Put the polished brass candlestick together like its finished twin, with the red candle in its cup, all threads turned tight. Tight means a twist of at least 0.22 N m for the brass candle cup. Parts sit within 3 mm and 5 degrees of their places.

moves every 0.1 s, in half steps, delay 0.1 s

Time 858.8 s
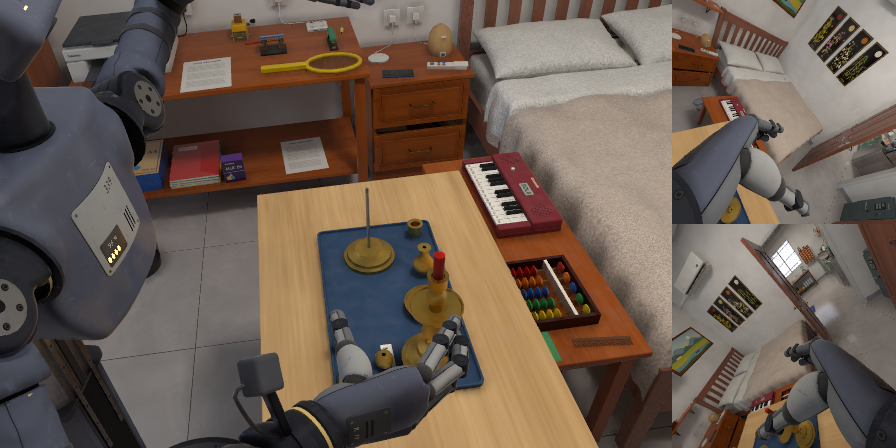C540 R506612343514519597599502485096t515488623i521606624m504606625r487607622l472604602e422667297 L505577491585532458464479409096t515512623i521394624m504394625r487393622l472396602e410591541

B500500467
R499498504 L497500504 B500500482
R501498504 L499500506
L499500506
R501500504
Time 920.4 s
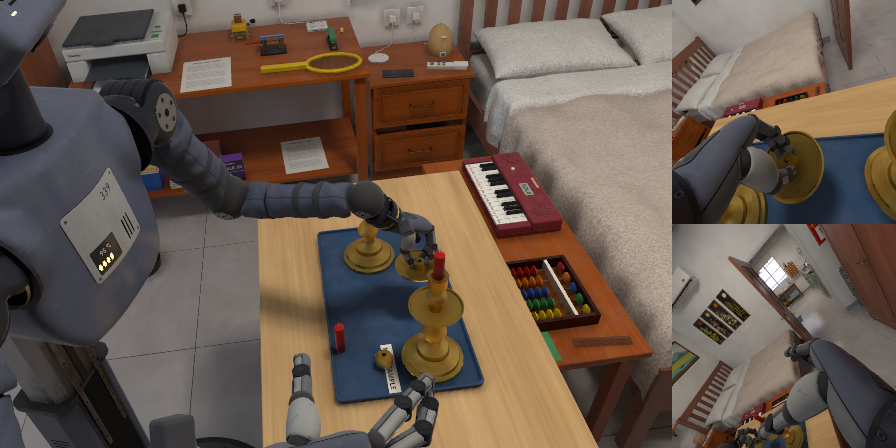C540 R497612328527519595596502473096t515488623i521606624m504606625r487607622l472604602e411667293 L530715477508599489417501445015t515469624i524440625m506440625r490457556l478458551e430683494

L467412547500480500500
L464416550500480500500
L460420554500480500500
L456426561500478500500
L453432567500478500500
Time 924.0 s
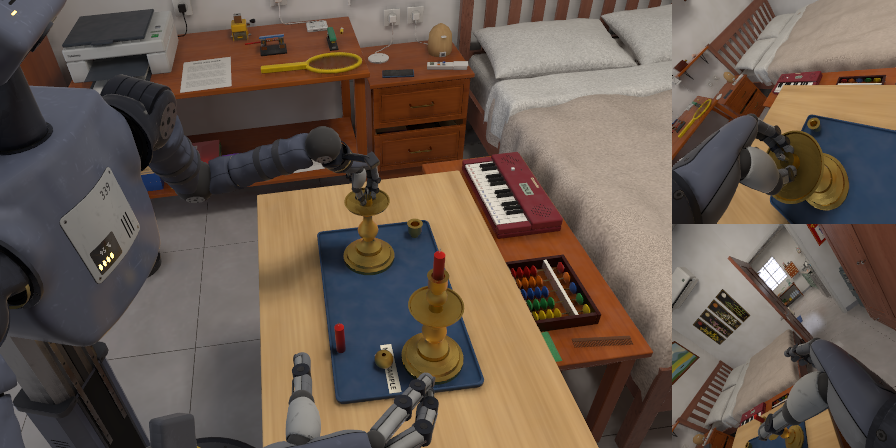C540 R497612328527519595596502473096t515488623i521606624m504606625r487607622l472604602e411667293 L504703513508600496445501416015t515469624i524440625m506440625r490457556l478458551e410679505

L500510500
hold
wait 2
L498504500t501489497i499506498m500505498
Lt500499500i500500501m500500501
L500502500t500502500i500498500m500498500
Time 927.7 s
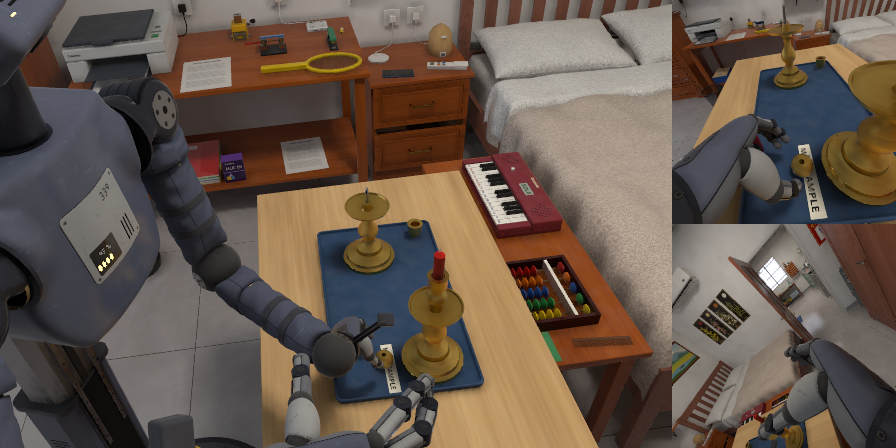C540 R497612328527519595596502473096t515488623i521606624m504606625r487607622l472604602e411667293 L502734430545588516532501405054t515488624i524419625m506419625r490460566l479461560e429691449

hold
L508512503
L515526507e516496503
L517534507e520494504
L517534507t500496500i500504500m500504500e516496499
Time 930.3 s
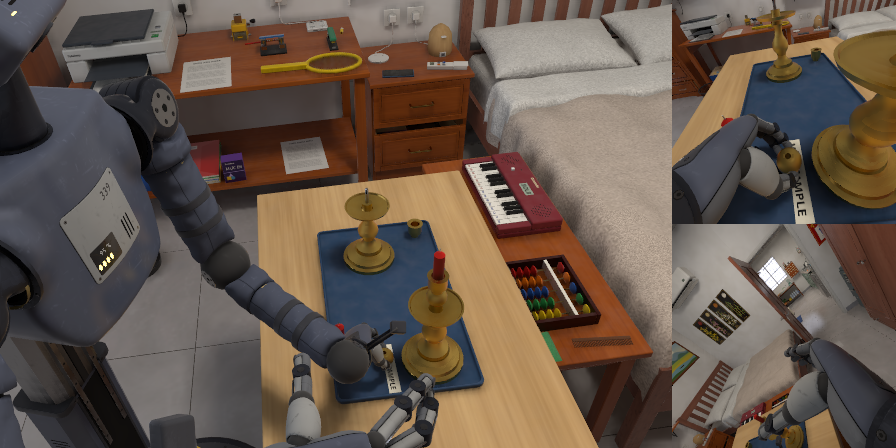C540 R497612328527519595596502473096t515488623i521606624m504606625r487607622l472604602e411667293 L508741431544588515532500405030t515477624i524431625m506432625r490459558l479460553e433690449

L529430550500512500500t503475492i498513496m500512495r500499499l500499499
L541440575500516500500t503472491i498515496m500513495e515498574
L534446590500520500500t504469489i498517495m500515494r500499499e508496591
L519444593500522500500r499499499l500499499e484498587
L503444596500522498500e465498579
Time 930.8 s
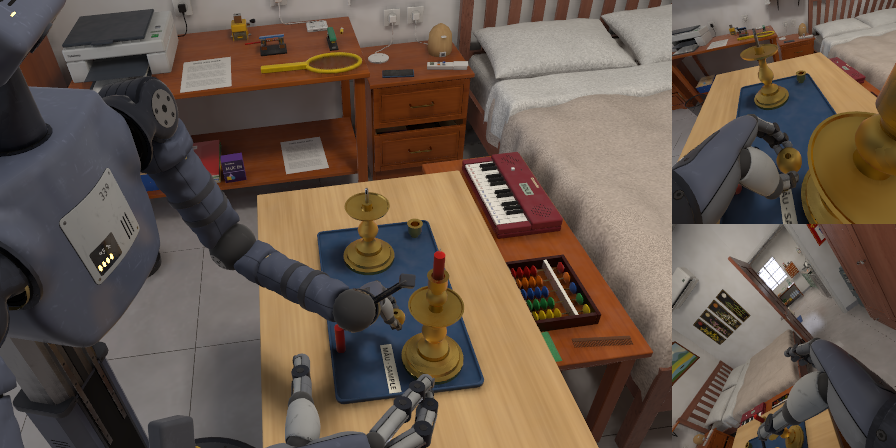C540 R497612328527518595596502473096t515488623i521606624m504606625r487607622l472604602e411667293 L515725446545589509520500402030t515477624i524432625m506433625r490458557l478459552e435689465

L492442596500520498500
L487442595500520498500
L487442595500520500500
L485442595500520500500e463466599
L481442594500520500500e459458600
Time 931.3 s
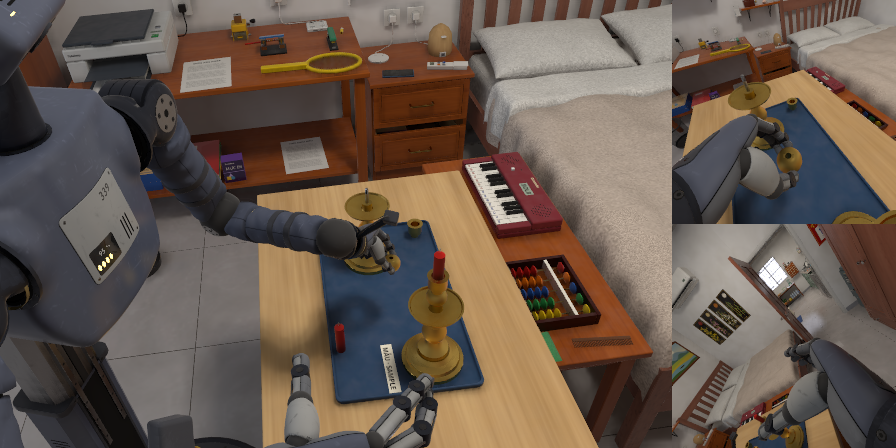C540 R497612328527518595596502473096t515488623i521606624m504606625r487607622l472604602e411667293 L513710471547588500501499400029t515476624i525432625m507433625r489457556l478458551e425686488

L477442593500520500500e452450597
L477442593502520500500e447444590
L477440593502520498500e442440583
L477442591500520498500e438438572
L480446586500518500500e441442556
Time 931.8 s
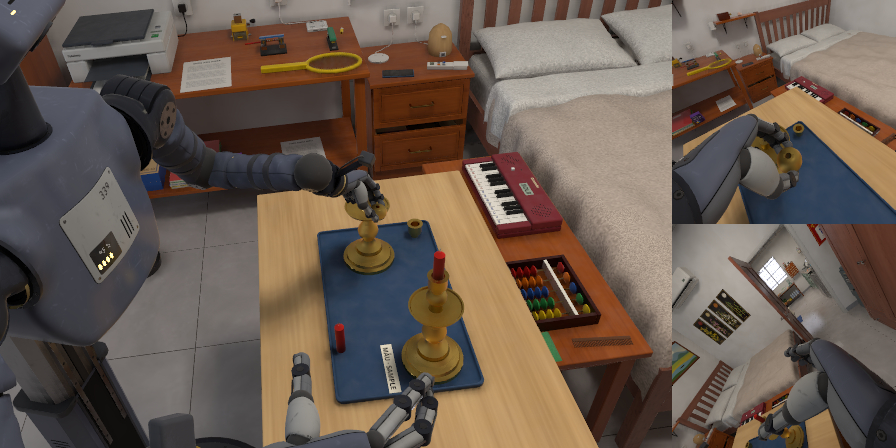C540 R497612328527518595596502473096t515488623i521606624m504606625r487607622l472604602e411667293 L508694496546588491481500402029t515476624i525432625m507433625r489457556l478458551e412673513

L482454576502516500500e446452539
L488480555502510498500e458472519
L492506531500504498500
L497512514500502500500
L499504504
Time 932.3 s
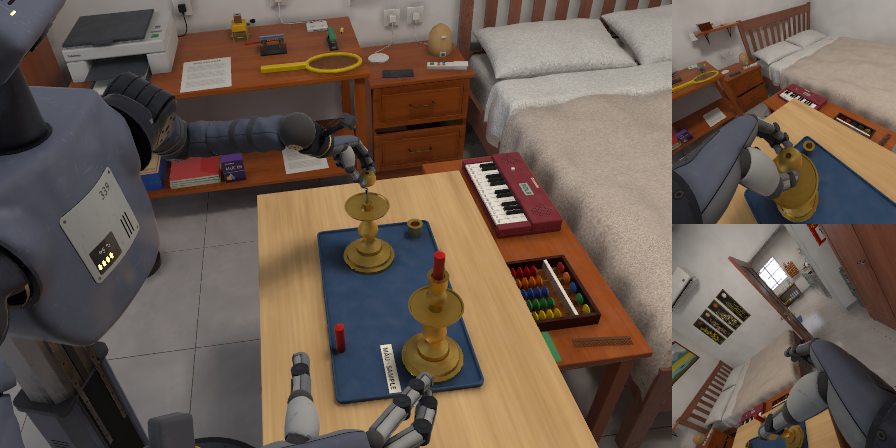C540 R497612328527519595596501473096t515488623i521606624m504606625r487607622l472604602e411667293 L503687513545588485469500405029t515476624i525432625m507433625r489457556l478458551e399663522

hold
hold
hold
L496502499500500498500
L496508499
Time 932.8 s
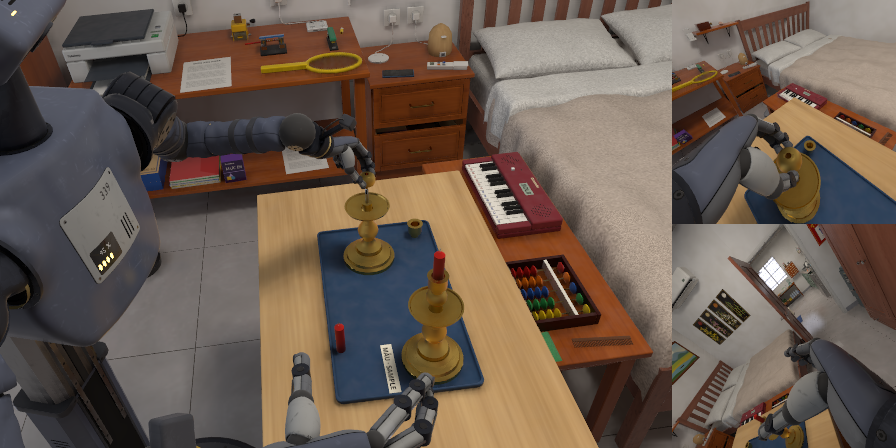C540 R497612328527519595596502473096t515488623i521606624m504606625r487607622l472604602e411667293 L503688513544588485468500405029t515476624i525432625m507433625r489457556l478458551e399662522

L496510497502500498500
L498510500
L498510500
L498510500
L500508500
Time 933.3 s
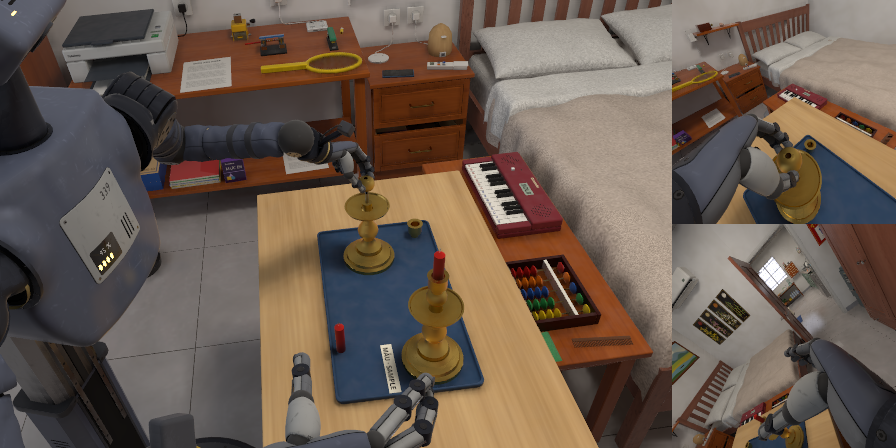C540 R497612328527519595596502473096t515488623i521606624m504606625r487607622l472604602e411667293 L503691513545588486468502405029t515476624i525432625m507433625r489457556l478458551e397664520

L500508500
hold
hold
hold
L498520500
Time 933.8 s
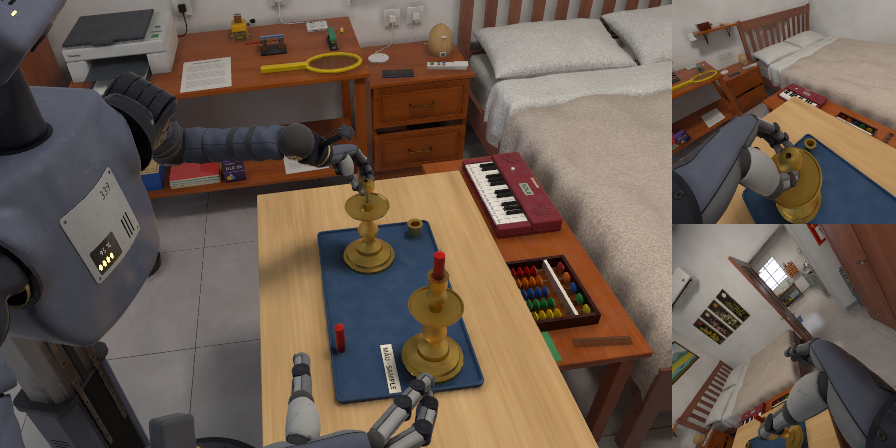C540 R497612328527519595596502473096t515488623i521606624m504606625r487607622l472604602e411667293 L503692513545588486468502405029t515476624i525432625m507433625r489457556l478458551e396664520

L498540500e492508490
L498542498e494508491
L500528500e495506493
L500514500e497504495
Le498502500
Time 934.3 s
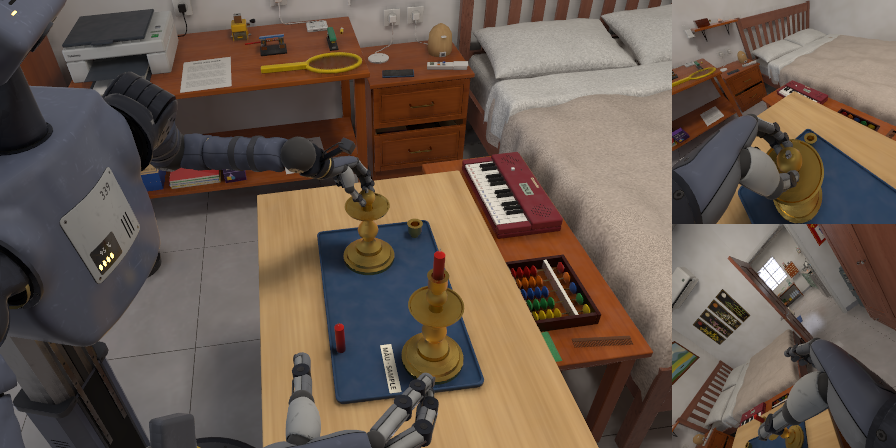C540 R497612328527519595596502473096t515488623i521606624m504606625r487607622l472604602e411667293 L503700513545588486468502405029t516476624i525432625m507433625r489457556l478458551e395666518

hold
hold
L500500500
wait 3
Lt503474492i497515496m499512496
L500502500t501489498i499506499m499505499
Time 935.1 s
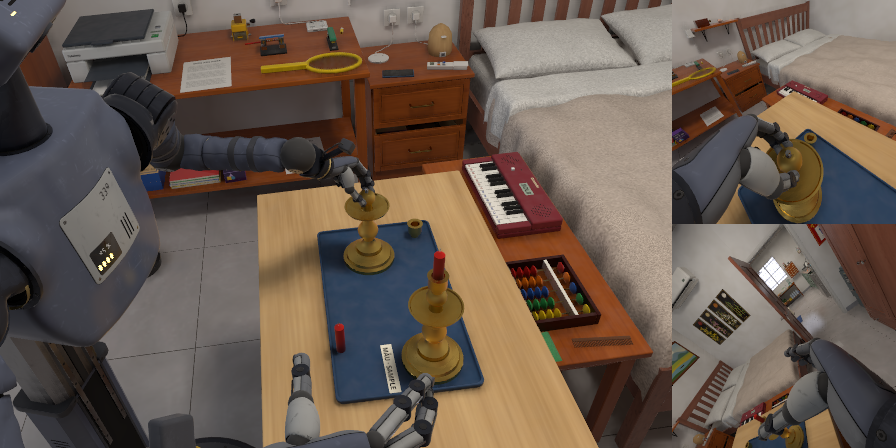C540 R497612328527519595596502473096t515488623i521606624m504606625r487607622l472604602e411667293 L503700513545588486468502405029t516476624i525431625m507433625r489457556l478458551e395666518

Lt500501500i500499500m500499500
Lt500502500i500498500m501498500
Lt500502500i500497500m501497500
L498500502t500503500i500496500m500496500
L489492504t499509500i500491500m500490500r500500503l500501503
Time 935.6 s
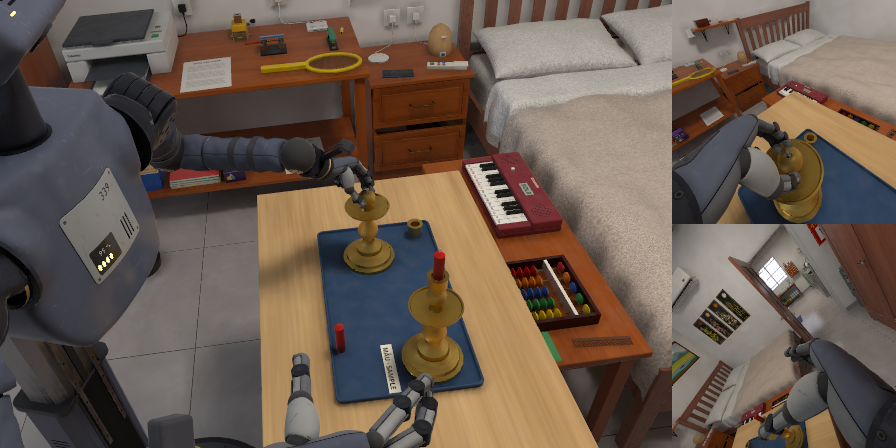C540 R497612328527519595596502473096t515488623i521606624m504606625r487607622l472604602e411667293 L503701513545588486468502405035t516479624i525429626m507430625r489457556l478458551e395666518

L478480508t499510500i499490500m499489500r500501504
L477458516500496502500t499507500r500502507l501502506
L488440522499492506500t499501500i499499500m499498500l501501503e508478522
L526436525500488512500t500499500i499500500m500499500r500499503l500500503e565476534
L565444524501484516500t500499500r500500502l500500502e617474538
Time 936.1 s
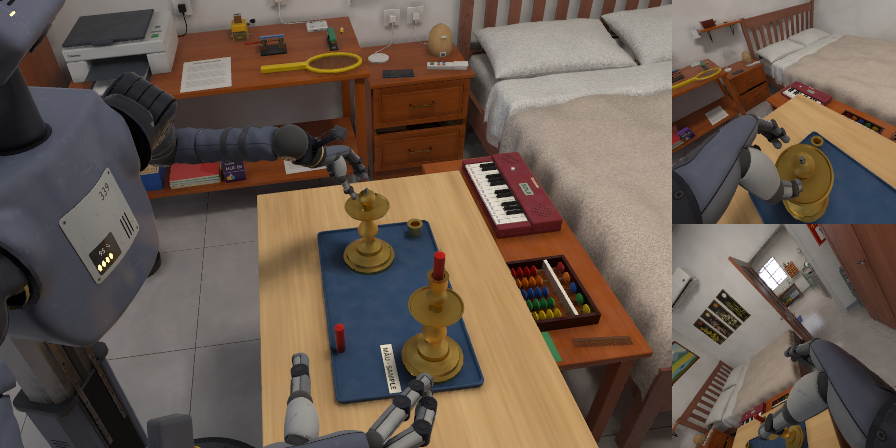C540 R497612328527518595596501473096t515488623i521606624m504606625r487607622l472604602e411667293 L499693516544589487471500404055t515488625i524418626m506419625r490459562l478460556e393663520

L585476524502480523500r500500502
L585512526502478525500
L573546526502476525500r500500502l501500501
L561570523502476523500r500501501
L551584522502478521500
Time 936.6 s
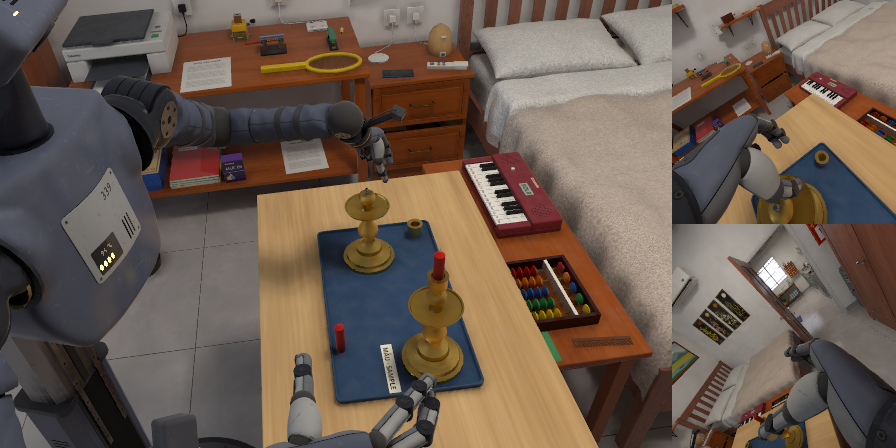C540 R498612328527519595596502472096t515488623i521606624m504606625r487607622l472604602e411667293 L516689523529595494487498401054t515488625i523419626m506419625r490459565l478460558e425658525

L547592519501480518500l500501501
L546596517501482516500
L542596514501484516500
L538594513501484516500
L534590514501484514500
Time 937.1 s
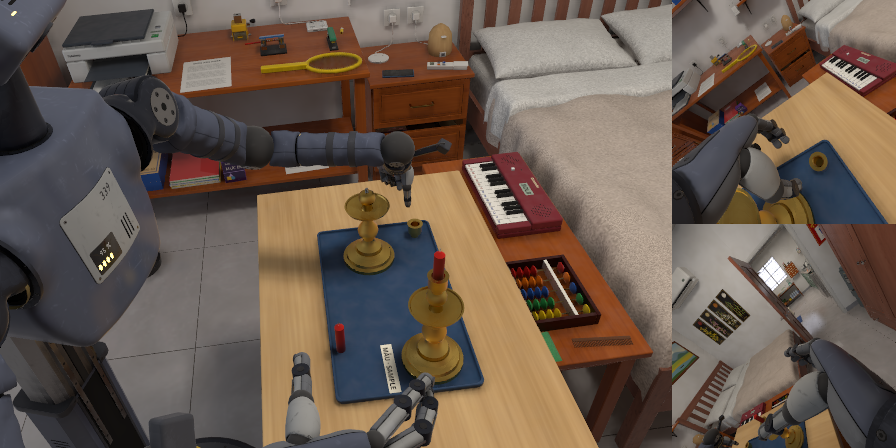C540 R497612328527519595596502472096t515488623i521606624m504606625r487607622l472604602e411667293 L529715529510600499509498400054t515488625i523419626m506419625r490460566l478461560e445664511

L525572509502488511500
L517552505501492508500
L508528501
hold
hold
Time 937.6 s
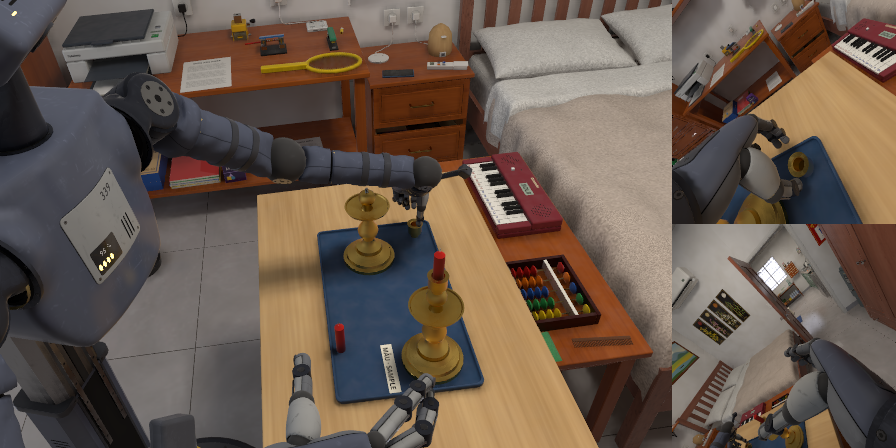C540 R498612328527519595596502472096t515488623i521606624m504606625r487607622l472604602e411667293 L535731532499600499519500402054t515488625i523419626m506419625r490460566l478461560e461663497

L500500500
hold
hold
hold
hold
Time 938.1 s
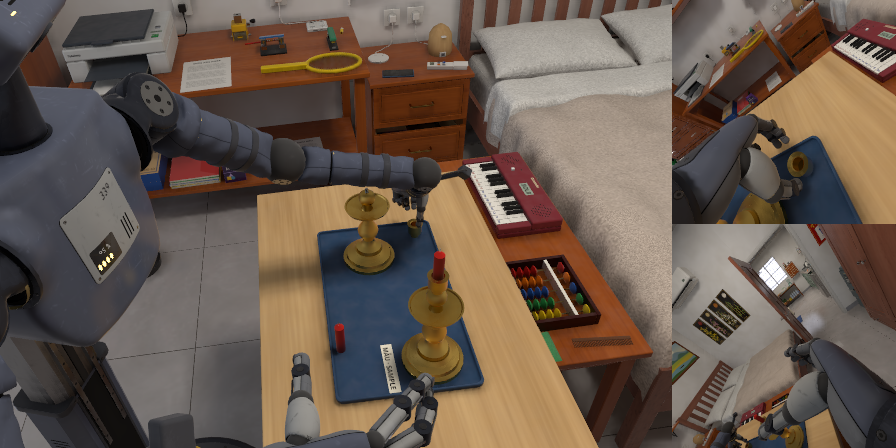C540 R497612328527519595596502473096t515488623i521606624m504606625r487607622l472604602e411667293 L535731532500600500519500402054t515488625i523419626m506419625r490460566l478461560e461664497

L500522500
L500544500t500496500i500504500m500504500
L500550498t500495500i500505500m500505500
L500542498m500505500
L500524498t500496500i500506500m500505500
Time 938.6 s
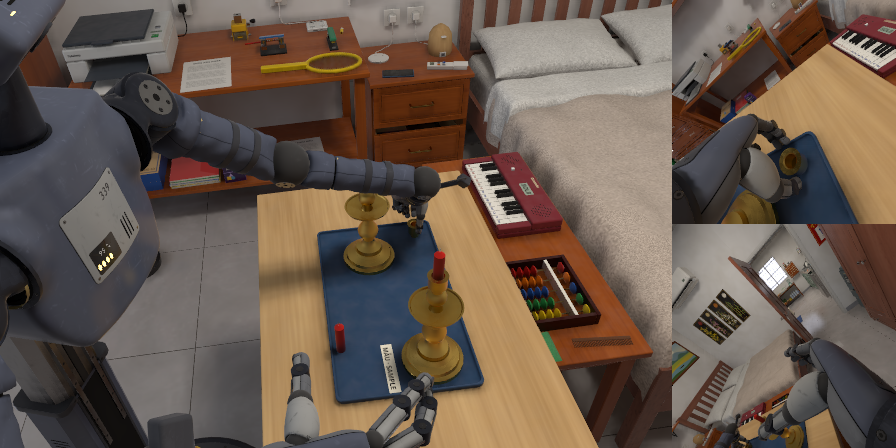C540 R497612328527519595596502473096t515488623i521606624m504606625r487607622l472604602e411667293 L535738532500600499519500402048t515485625i523422626m506421625r490460566l478461560e464663493

Lt500496500i500506500m500505500
L500500502t500496500i500506500m500505500
Lt500496500i500506500m500505500
Lt500496500i500506500m500505500
Lt500495500i500507500m500505500
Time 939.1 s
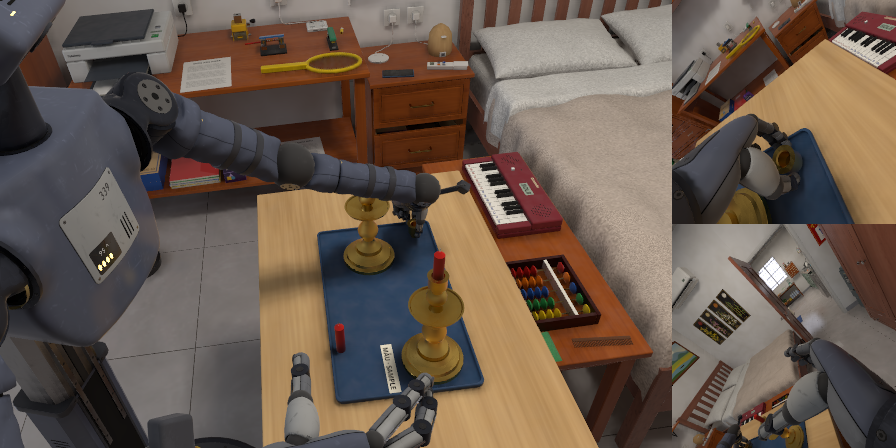C540 R497612328527519595596502473096t515488623i521606624m504606625r487607622l472604602e411667293 L535742532500600500519500402035t515479625i523430626m506429625r490460566l478461560e466663491

Lt499500500i500501500m500505500
Lt500498500i500503499m500501500
Lt501489498i499507498m500503499r500499499l501499499
Lt502479495i499511497m500507497r500500497l501499497
Lt502474492i499513496m499510495
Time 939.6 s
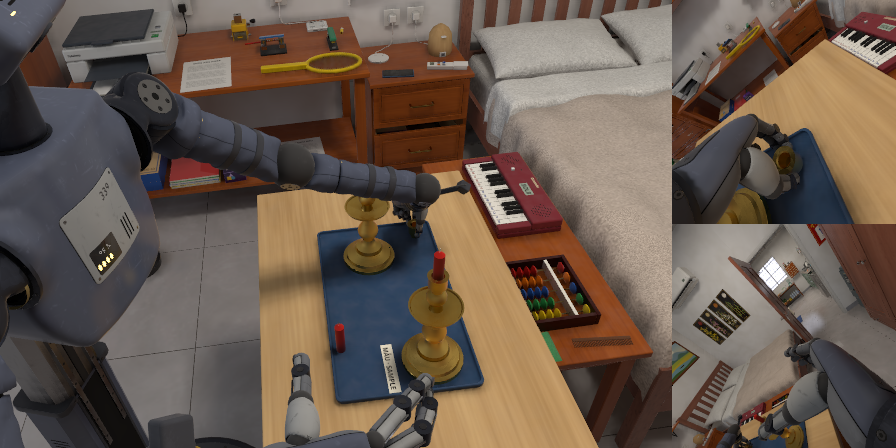C540 R497612328527519595596502473096t515488623i521606624m504606625r487607622l472604602e411667293 L535742532500600500519500402031t515479625i524433626m506433626r490460566l478461560e466663491

Lt502475493r500500497l501500497
Li498514496m499511496r500500497l501500498
Lt503476493l501500498
L500498500r500500497l500500498
L500488500
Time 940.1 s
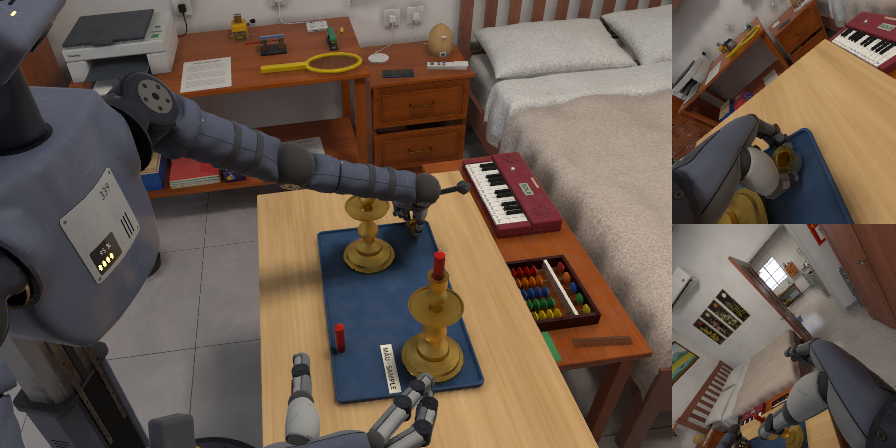C540 R497612328527519595596502473096t515488623i521606624m504606625r487607622l472604602e411667293 L535742532500600500519500402028t514477624i524434626m506433625r490460561l479460555e466663491

L500474500r500499497l500500498
L498450500500502500500
L494428497500506498500r500499498l500499498
L483414493500516500500e443504565
L474406487500524500500e438496574
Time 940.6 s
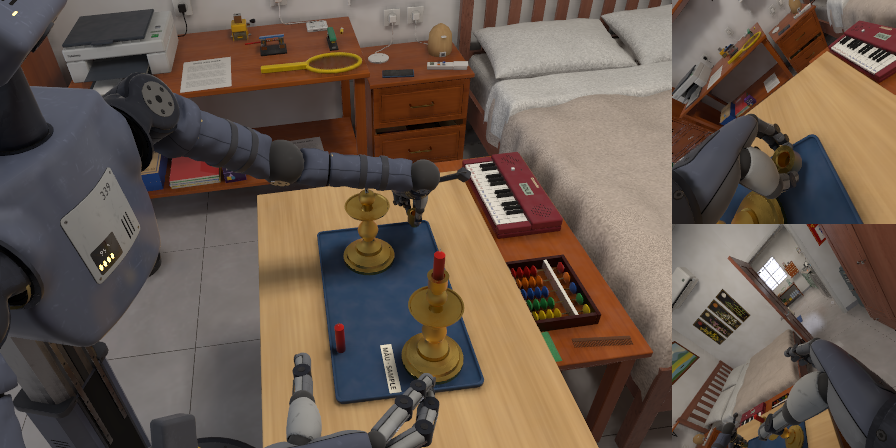C540 R498612328527519595596502473096t515488623i521606624m504606625r487607622l472604602e411667293 L534730531501600500515500401028t515477624i524434626m506433625r490459558l478460552e460665497

L469404480500530500500t504476493r500499499l500499499e436488574
L467404478500534500500
L466406477500536502500
L464408477498536502500r500499499
L460412474498536500500
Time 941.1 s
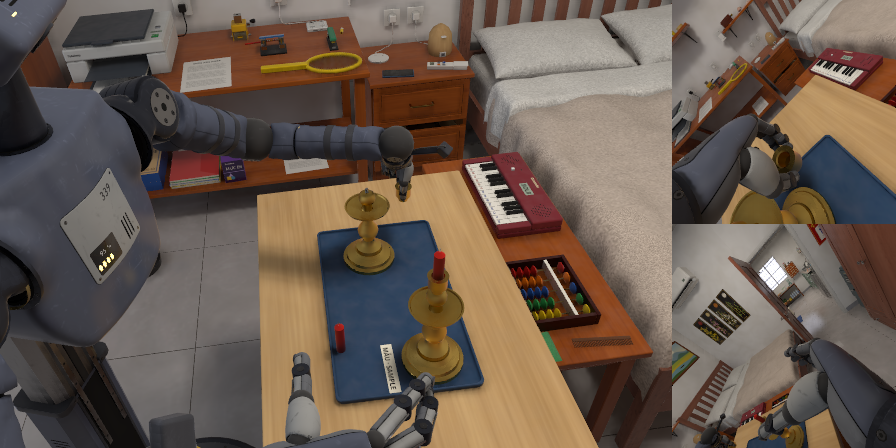C540 R497612328527519595596502473096t515488623i521606624m504606625r487607622l472604602e411667293 L526705526500600501486501401028t516477624i524434626m506433625r490458557l478459551e443661515

L454416473500536500500
L445426467500536502500e448448551
L438436462498534502500
L438450462498530500500
L441466467500526500500
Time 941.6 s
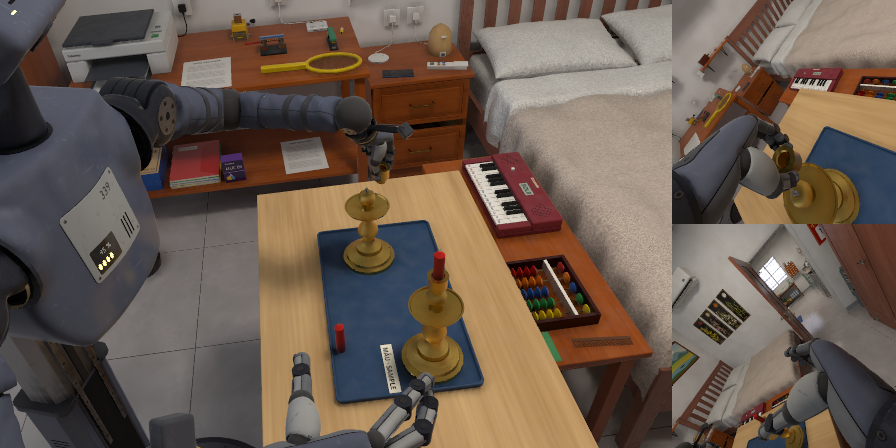C540 R497612328527519595596502473096t515488623i521606624m504606625r487607622l472604602e411667293 L511686517500600500455500411028t516477624i524434626m506434625r490458556l478459551e429649529

L460490476500518502500
L480512488498510502500
L494514497
hold
L500498500
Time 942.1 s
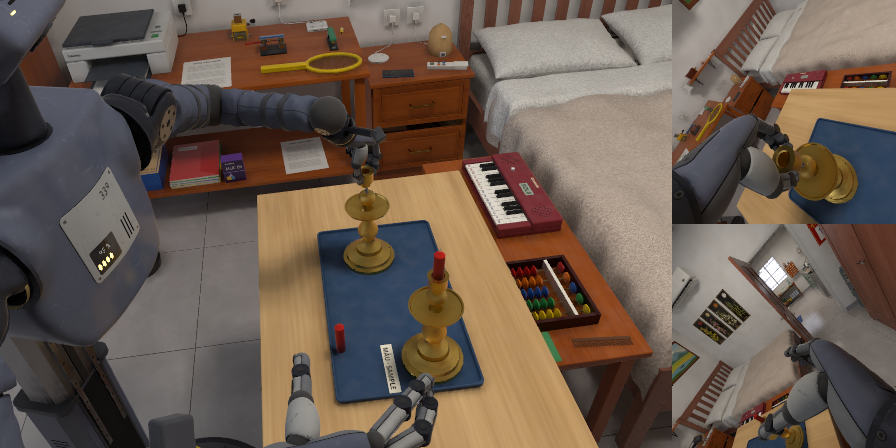C540 R497612328527519595596502473096t515488623i521606624m504606625r487607622l472604602e411667293 L504685513500600500445500416028t516477624i524434626m506434625r490458556l478459551e420648532

hold
hold
L500504500500500498500
L502508502
L502510502500500498500
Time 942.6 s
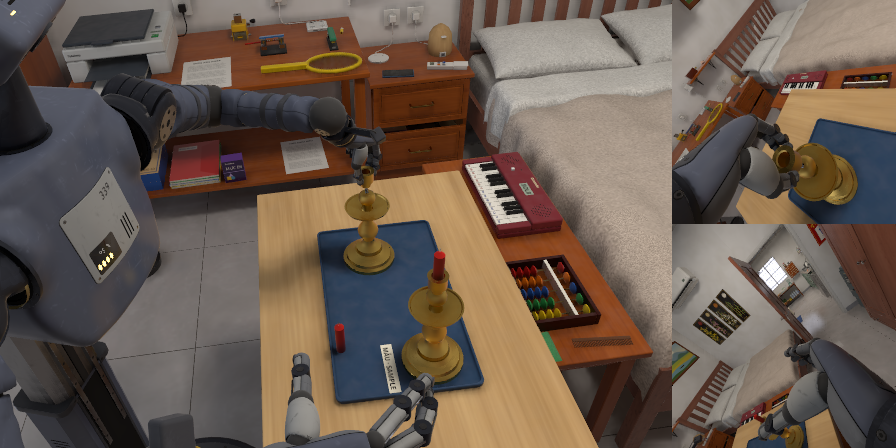C540 R497612328527519595596502473096t515488623i521606624m504606625r487607622l472604602e411667293 L504686513501600500445500416028t516477624i524434626m506434625r490458556l478459551e420648532

L500510502
L498510500
L500508500
L500508500
L500506500t502476493i497515496m501510496r499499500
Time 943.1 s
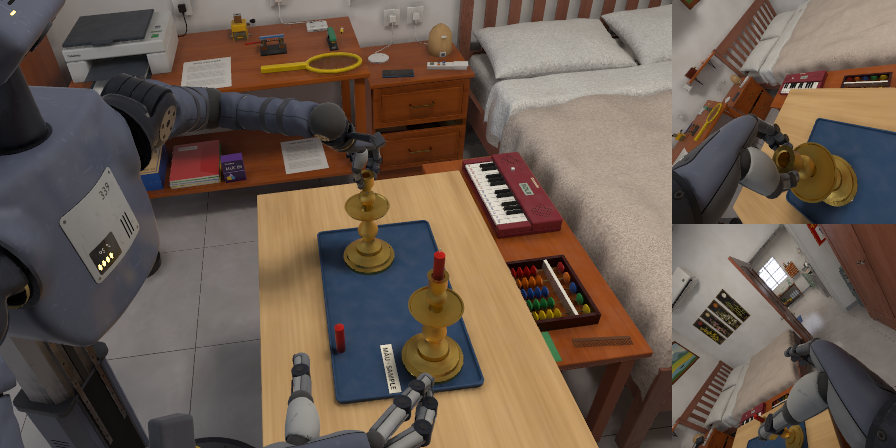C540 R497612328527519595596502473096t515488623i521606624m504606625r487607622l472604602e411667293 L504688513501600500445501416028t516477624i524434626m506434625r490458556l478459551e419649531

hold
L500502500
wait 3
L498502500
L498500498502504502500
L498500498502524502500
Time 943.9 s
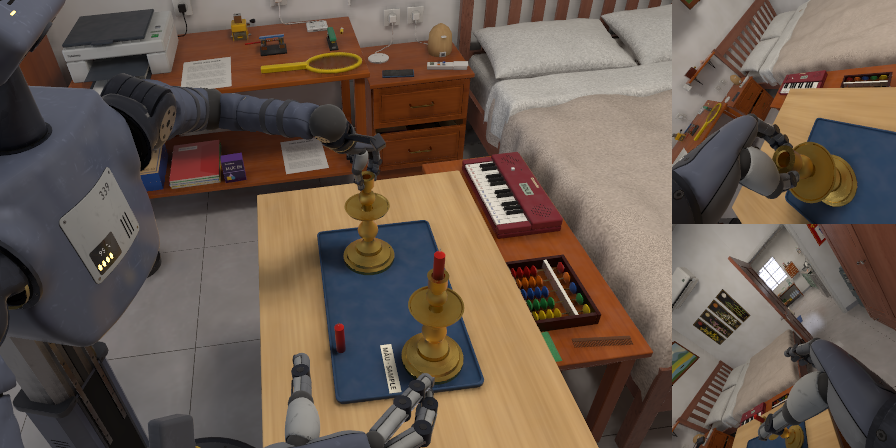C540 R497612328527519595596502473096t515488623i521606624m504606625r487607622l472604602e411667293 L504689513501600500445501416028t516477624i523434626m507433625r489457556l478459551e419649531

L498500498500550502500
L496500497498576502500
L496502499500594502500
L496500499500602500500
L496502499500600500500e459462515
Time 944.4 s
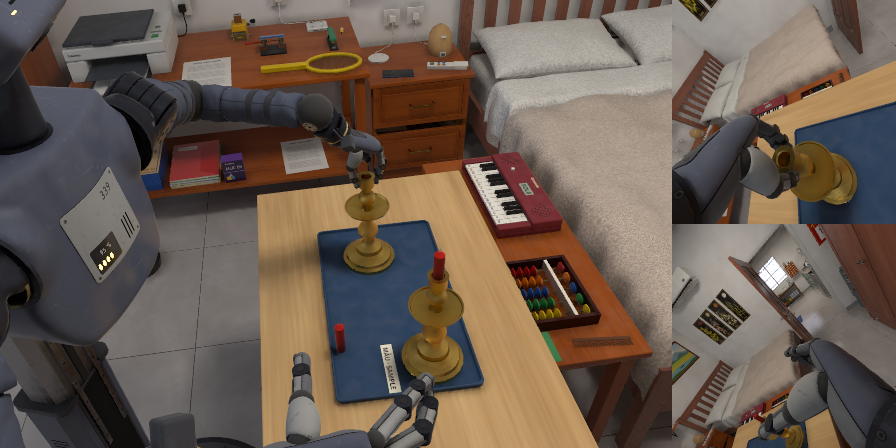C540 R497612328527519595596502473096t515488623i521606624m504606625r487607622l472604602e411667293 L504689513499600500411500454028t516477624i523434626m507433625r489457556l478459551e408645533

L496502499500594500500e484446519
L496500499500588500500
L496500499498586500500
L496500501498586500500e530490505
L498500502500586500500e543512498
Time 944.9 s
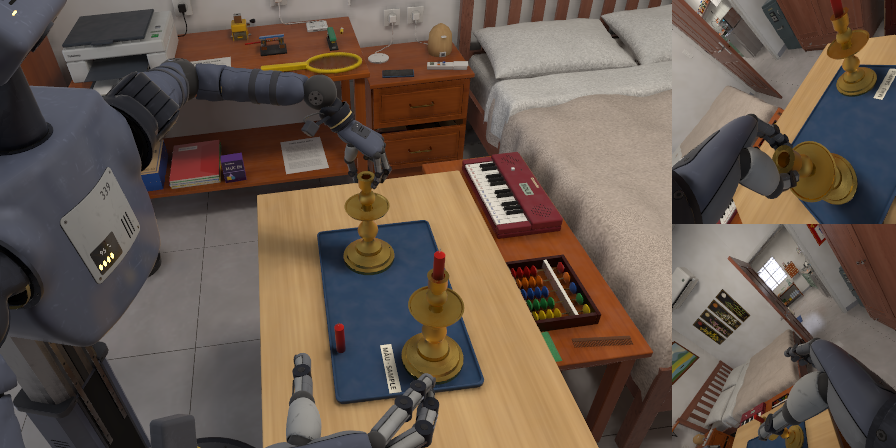C540 R498612328527519595596502473096t515488623i521606624m504606625r487607622l472604602e411667293 L504689513500600500410500544028t516476624i523433626m507433625r489457556l478459551e405634537

L496500499500592502500
L496502499500600502500
L498500502500584502500
L498500502500560500500
L498500502500546500500
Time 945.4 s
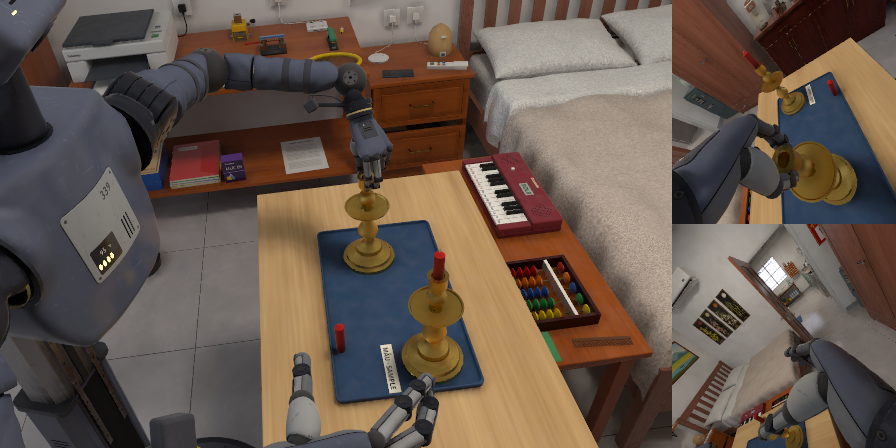C540 R498612328527519595596502473096t515488623i521606624m504606625r487607622l472604602e411667293 L504689512500600500467500594028t516476624i523434626m507433625r489457556l478459551e421630538

L498500502500542500500
L497500504500540502500e542482493
L497500504500542500500e533534486
L497500504502550500500
L498500502502558500500
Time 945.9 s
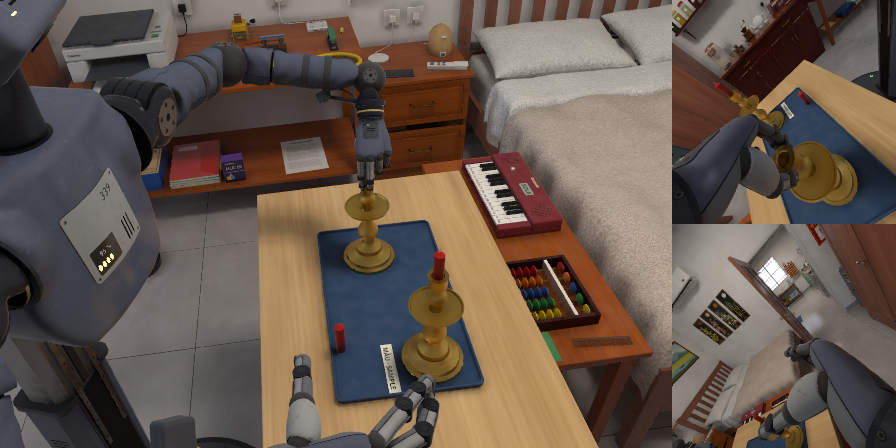C540 R498612328527518595596502473096t515488623i521606624m504606625r487607622l472604602e411667293 L504689512501600499506500600028t515476624i523434626m507433625r489457556l478459551e432627537

L500500502502560500500
L500500502502558500500
L500500502502556502500e543516475
L500498502500536502500
L500498502500514500500e512514490
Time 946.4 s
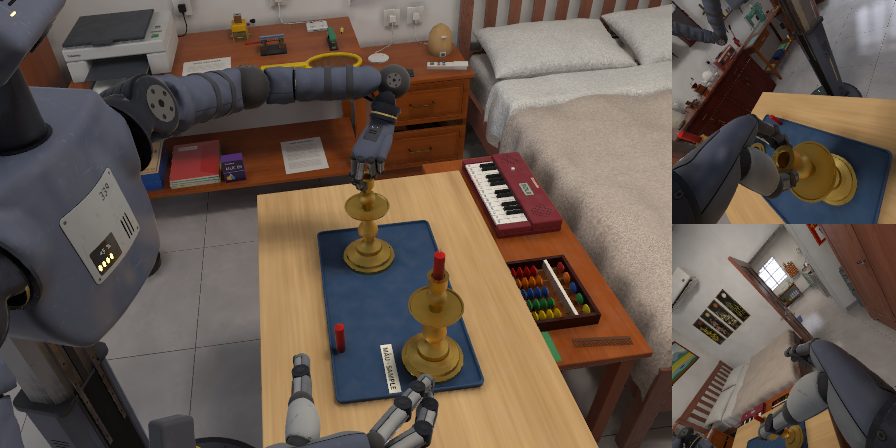C540 R497612328527519595596502473096t515488623i521606624m504606625r487607622l472604602e411667293 L504689512500600500555500583028t515476624i523434626m507433625r489457556l478459551e443637530

Le499522492
L498500502t501487497i499509497m499506498
L500500502502504500500t500499500i500501500m500501500
L500500502502496500500t500501500i500498500m500499500
L500500502500470500500t500502500i500497500m501497500
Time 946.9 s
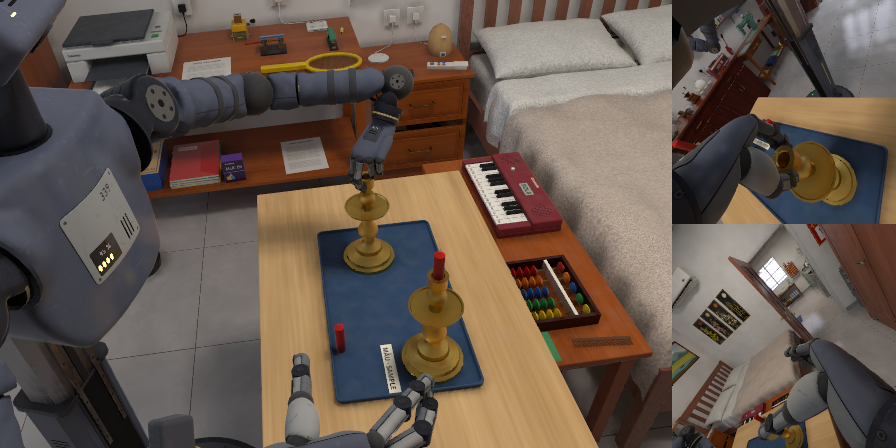C540 R497612328527519595596502473096t515488623i521606624m504606625r487607622l472604602e411667293 L504689513500600500559500581030t515477624i523433626m506432625r489457556l478459551e445640528

L500500502500448500500t500503500i500497500m500496500
L498500502500436498500t500505500i499493500m500495500r500501502l500500501e449472531
L498500500500430498500t500502500i500495500r500502503l500500503
L500500498498430500500t500499500i500497499m500499500r501503504l500501503e440480526
L503500496498430500500t500498500i501500499r500501506l501502505e437518511
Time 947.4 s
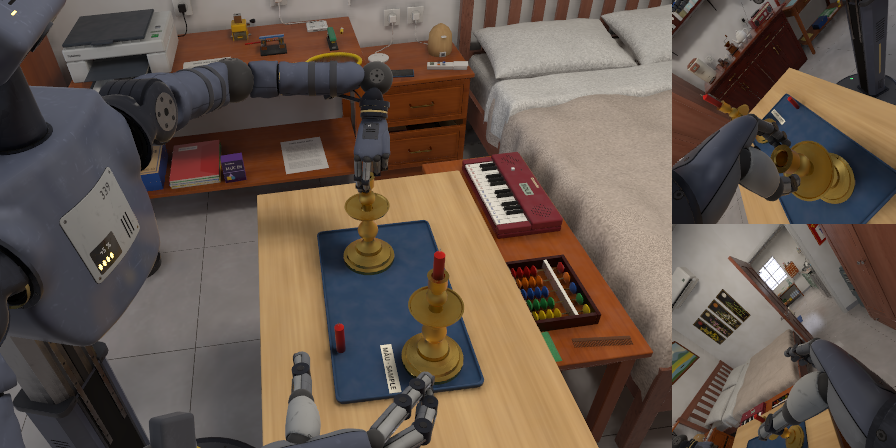C540 R497612328527519595596502473096t515488623i521606624m504606625r487607622l472604602e411667293 L504689513500600501510499599041t515482625i523426626m507426626r490458558l478459553e434635534

L500500498500430500500i500501499m499501500r500500504l501501503e433538502
L498500502500422500500i500501500r500500503l500500503
L500500502500410498500r500500502l500500502
L498500502500400498500r500500502
L498498502500398500500r500500502e424522492
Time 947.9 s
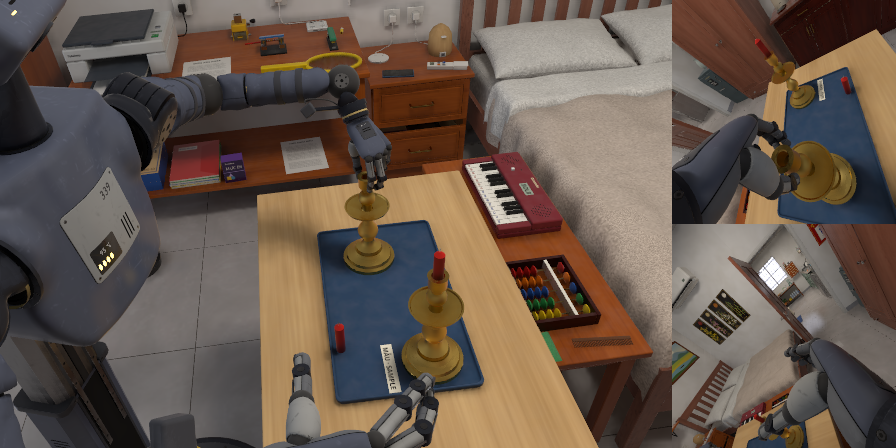C540 R497612328527519595596502473096t515488623i521606624m504606625r487607622l472604602e411667293 L504690513500600500440500580038t515480625i523427626m506427626r490459564l478460558e416642534

L500498500500400500500l501500501
L502498498500402500500
L502500498500402500500r500500501
L500502500500400500500l500501501
L500502500500398500500
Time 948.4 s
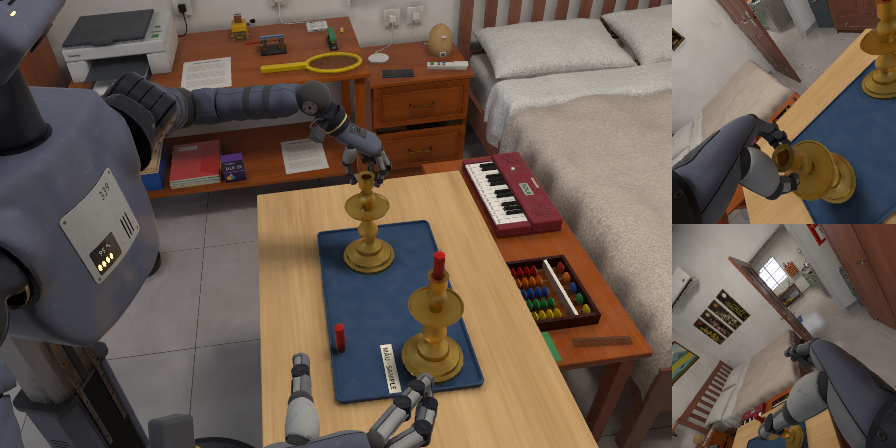C540 R497612328527519595596502473096t515488623i521606624m504606625r487607622l472604602e411667293 L504689513500600500400500502038t515480625i523427626m506427626r490460566l479460559e402648531

L502500500500396500500
L502498500502398500500
L502498500502414500500
L502500500502434500500t500495500i500505500m500505500
L500502502500458502500i500506500
